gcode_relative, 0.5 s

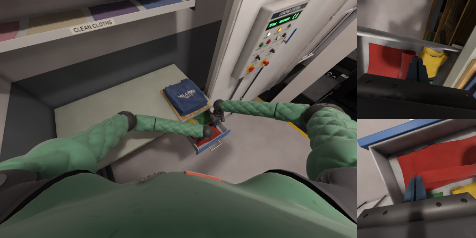R 621 -316 760, -31 -3 -95, -44 89 11, 2. L 536 -126 763, 32 30 -90, 75 50 43, 2. Base. Head 0 58. Camera 133 -6 1665, 52 0 -85, 0 -100 0

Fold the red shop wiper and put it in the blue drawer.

T1 G91 G1 X-6.5 Y-2.5 Z-4.4 A-2.2 B-8.0 C11.7 S3.0
T2 G91 G1 X-8.5 Y-7.0 Z-6.3 A1.0 B-1.8 C-0.4 S3.0
